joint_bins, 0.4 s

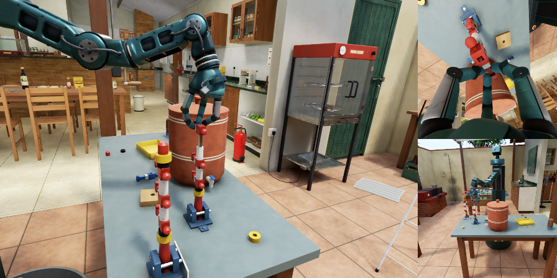R joints 17 58 52 -10 -88 -150, 635 -161 291, -14 23 -96, -65 71 27, 11, tips 0 -11 150, 14 8 152, -12 7 150. Torso joints 736. Base. Camera 492 -815 456, 25 92 -30, 97 -25 4

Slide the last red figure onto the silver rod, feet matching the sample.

128 122 117 128 144 131 1 128 128 128 128 128 128 129 128 128 128 128 128 128
